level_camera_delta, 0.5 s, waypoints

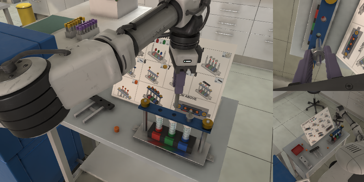R 109 347 476, 0 100 -2, -2 2 100, 21. Base. Camera 579, -1 61 79, 100 1 0

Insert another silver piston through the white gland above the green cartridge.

R498536500500500500492
